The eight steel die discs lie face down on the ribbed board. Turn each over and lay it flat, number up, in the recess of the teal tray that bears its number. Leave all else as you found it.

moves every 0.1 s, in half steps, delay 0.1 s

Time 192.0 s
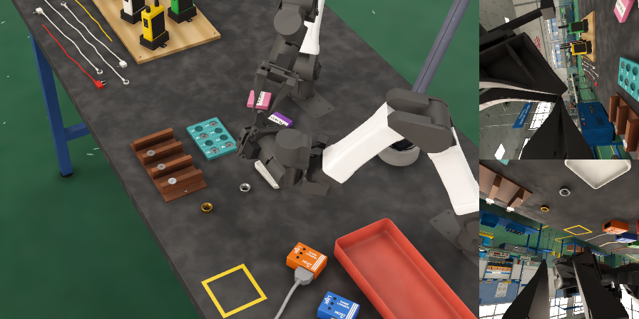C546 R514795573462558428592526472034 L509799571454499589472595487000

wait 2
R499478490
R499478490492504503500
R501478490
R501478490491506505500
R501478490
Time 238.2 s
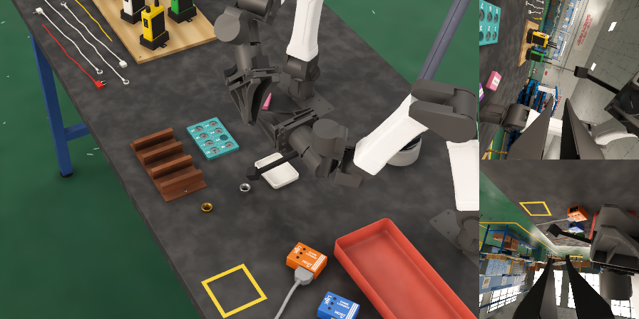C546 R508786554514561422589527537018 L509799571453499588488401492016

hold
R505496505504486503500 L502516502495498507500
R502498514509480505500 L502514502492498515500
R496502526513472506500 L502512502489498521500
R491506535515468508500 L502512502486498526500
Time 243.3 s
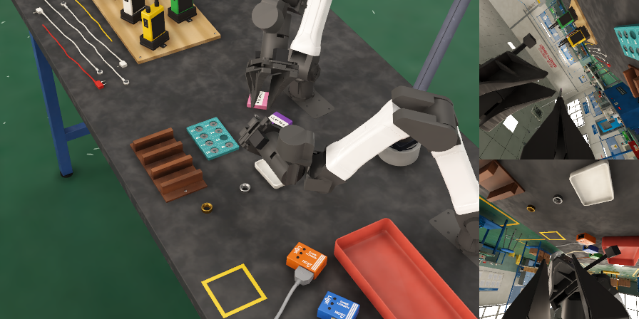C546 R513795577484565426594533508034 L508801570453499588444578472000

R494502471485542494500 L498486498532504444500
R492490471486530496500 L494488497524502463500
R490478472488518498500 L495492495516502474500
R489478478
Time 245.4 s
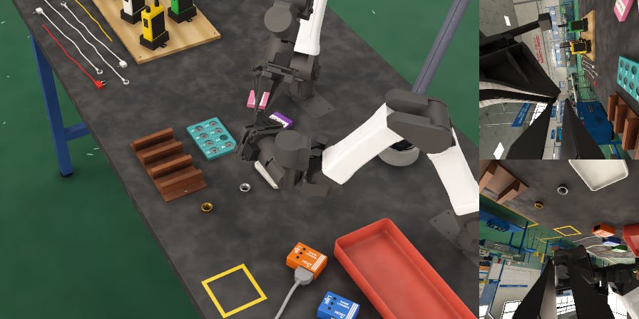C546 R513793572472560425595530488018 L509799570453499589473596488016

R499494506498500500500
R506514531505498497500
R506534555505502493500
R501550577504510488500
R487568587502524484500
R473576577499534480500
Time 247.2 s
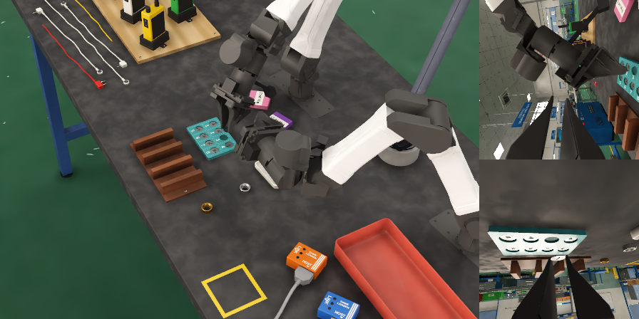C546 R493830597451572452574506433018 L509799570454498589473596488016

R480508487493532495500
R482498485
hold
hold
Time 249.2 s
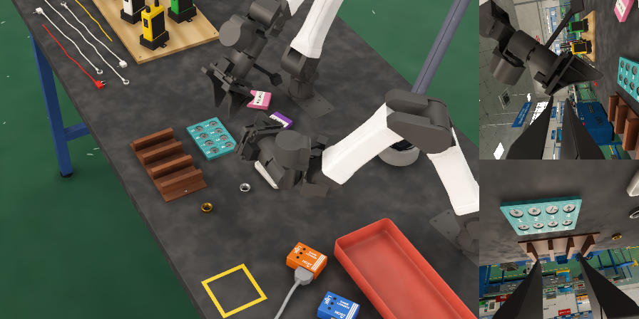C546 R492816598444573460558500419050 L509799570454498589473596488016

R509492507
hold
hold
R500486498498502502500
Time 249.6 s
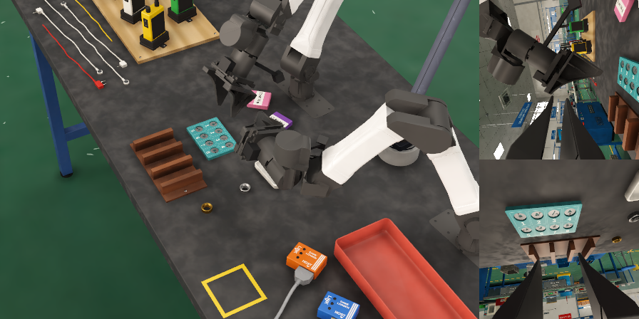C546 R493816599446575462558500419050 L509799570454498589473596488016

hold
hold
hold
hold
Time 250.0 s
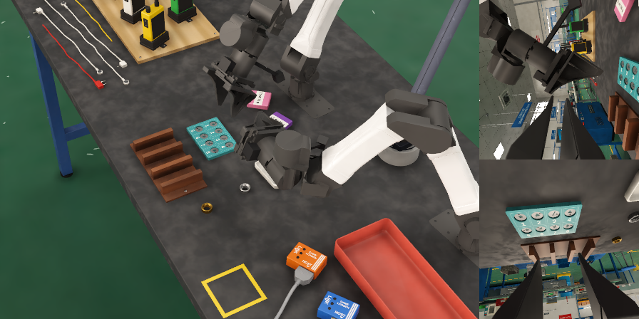C546 R493816599446575462558500418050 L509799570454498589473595488016

hold
hold
hold
hold
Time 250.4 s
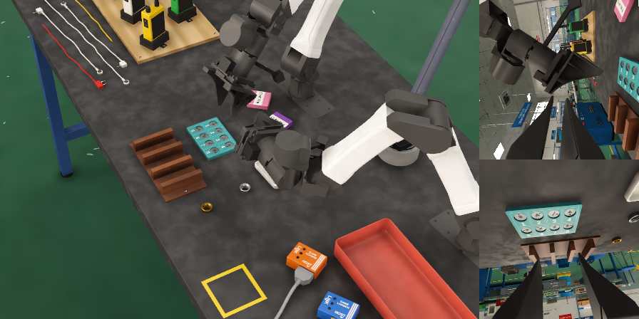C546 R493816599446575462558500418050 L509799570454498589473595488016

done
